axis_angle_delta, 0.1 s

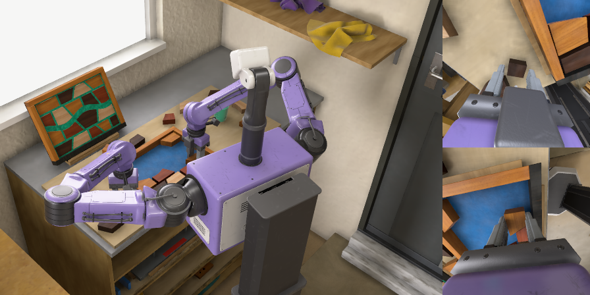R 444 -67 62, 0 0 -100, -97 -25 0, 38. L 392 246 56, 0 0 -100, -47 -88 0, 49. Base. Camera -858 768 1457, 61 -45 -65, -55 -83 5

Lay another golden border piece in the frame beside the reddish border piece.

right position: 0.0 0.0 -1.4; rotation: 0.31 -0.95 0.06 0.1; gripper: 3.6
left position: -0.1 -0.1 -1.3; rotation: -0.16 -0.16 -0.97 0.2
base: 0.0 0.0 0.0
